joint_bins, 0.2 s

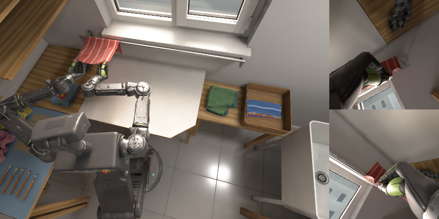R joints 85 7 -75 104 16 -109 -99, 560 -6 1091, 95 -16 27, 27 -4 -96, 0, tips 17 40 125, 25 49 125, 4 46 125, -13 47 122, -28 49 109. L joints 120 51 -115 119 36 -52 -95, 597 184 1091, 95 -17 27, -26 5 96, 0, tips 12 -39 125, 20 -47 124, 4 -47 125, -13 -47 122, -27 -49 109. Torso joints 326. Base. Camera -115 -402 1887, 39 5 -92, -5 -100 -7

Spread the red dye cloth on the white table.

138 133 130 139 145 122 131 0 128 128 128 128 128 128 128 128 128 128 128 128 128 128 128 137 127 131 138 139 112 129 1 128 128 128 128 128 128 128 128 128 128 128 128 128 128 128 126 128 128 128
